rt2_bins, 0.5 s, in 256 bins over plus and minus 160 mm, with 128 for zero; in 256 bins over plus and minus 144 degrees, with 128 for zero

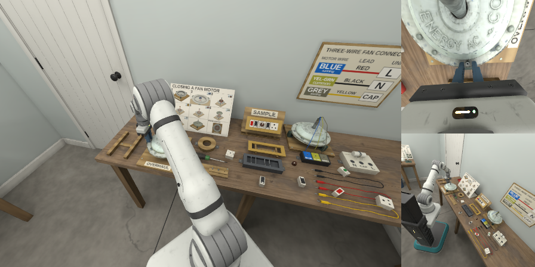R 700 -25 61, 1 0 -100, -70 71 0, 18. Base. Head -35 43. Camera -8 103 706, 60 -42 -68, -57 -82 0

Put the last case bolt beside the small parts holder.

0 128 128 128 128 128 128 255 128 128 128 128 128
